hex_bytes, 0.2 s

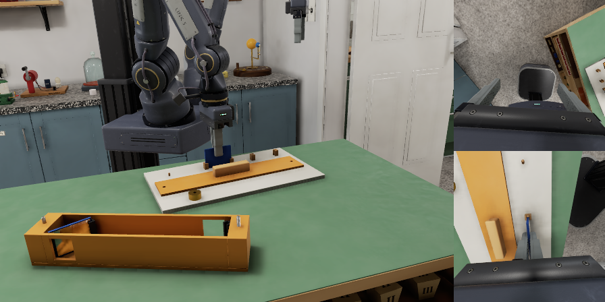R -40 326 912, 0 100 0, -37 0 93, 3. L 234 88 1308, 0 100 0, -27 0 -96, 110. Base. Camera 379, -2 34 94, 100 5 0

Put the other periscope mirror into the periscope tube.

7FB8027E0800800800FFF800800800800800800000800800800
